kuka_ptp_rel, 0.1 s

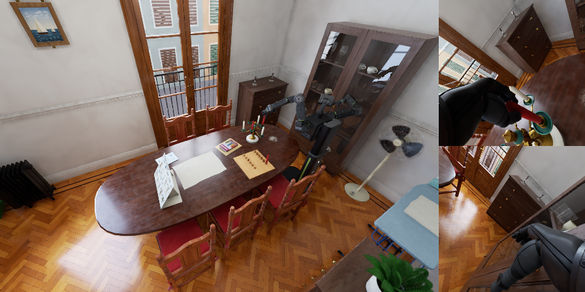R joints 59 134 -67 90 -43 62 133, 215 -645 342, 0 0 -100, 100 0 0, 81, tips 13 -10 103, 18 89 104, 3 90 105, -11 90 102, -24 88 86. L joints 159 -3 147 113 -110 -44 -104, 484 326 347, 5 5 -100, -91 41 -2, 13, tips 12 -27 105, 19 -53 105, 5 -52 105, -8 -36 47, -18 -35 43. Torso joints 704. Base. Camera -795 1778 1497, 63 -41 -66, -52 -85 3

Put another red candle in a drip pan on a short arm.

L: PTP_REL {A1 -0.06, A2 0.10, A3 0.07, A4 0.11, A5 0.16, A6 0.16, A7 -0.25}
L: GRIP(0.0)
L: SET_middle({middle_x 0.1, middle_y 0.9, middle_z -0.2})
